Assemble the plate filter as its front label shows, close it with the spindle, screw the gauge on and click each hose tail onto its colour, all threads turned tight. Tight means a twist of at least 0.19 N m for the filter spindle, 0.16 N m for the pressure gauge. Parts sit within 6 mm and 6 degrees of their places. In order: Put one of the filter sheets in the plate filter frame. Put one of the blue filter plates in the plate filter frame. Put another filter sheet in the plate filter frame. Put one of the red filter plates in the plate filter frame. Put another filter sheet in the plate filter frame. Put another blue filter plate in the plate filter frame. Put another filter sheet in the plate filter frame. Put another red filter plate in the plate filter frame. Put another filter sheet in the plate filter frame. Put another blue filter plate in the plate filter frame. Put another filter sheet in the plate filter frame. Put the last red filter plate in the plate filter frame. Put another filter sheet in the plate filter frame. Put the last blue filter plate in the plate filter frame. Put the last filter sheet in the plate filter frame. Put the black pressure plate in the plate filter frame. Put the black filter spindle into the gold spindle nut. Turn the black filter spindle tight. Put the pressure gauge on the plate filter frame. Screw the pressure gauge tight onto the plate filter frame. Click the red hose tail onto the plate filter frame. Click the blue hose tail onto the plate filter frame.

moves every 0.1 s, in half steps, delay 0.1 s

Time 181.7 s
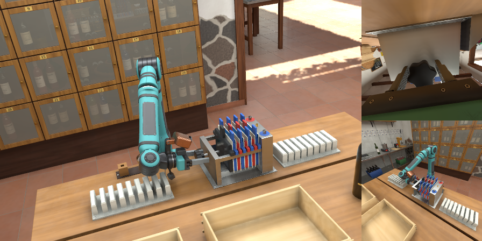C527 R498707567596513523474520595066

R501496498415500477500
hold
hold
hold
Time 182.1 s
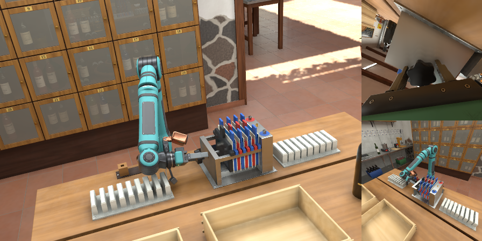C527 R498707566598510517480564574066

R499498502499500502500
hold
hold
R501498502504500501460
R501498502514500502460
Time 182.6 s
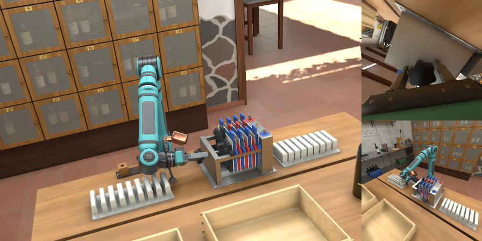C527 R498707566598511517479564574066

R501500504551500512460
R500500506591500523490
R500500506618500531490
R500500506627500535490
